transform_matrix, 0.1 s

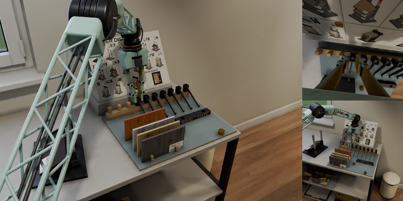R 747 -650 91, -18 -1 -98, 0 -100 1, 22. Base. Camera -311 -94 809, 73 -44 -53, -50 -86 2
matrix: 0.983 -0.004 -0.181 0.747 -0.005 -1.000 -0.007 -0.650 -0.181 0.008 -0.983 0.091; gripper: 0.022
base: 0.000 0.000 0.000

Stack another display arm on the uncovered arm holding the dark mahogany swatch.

matrix: 0.984 -0.004 -0.180 0.747 -0.006 -1.000 -0.008 -0.650 -0.180 0.009 -0.984 0.101; gripper: 0.009
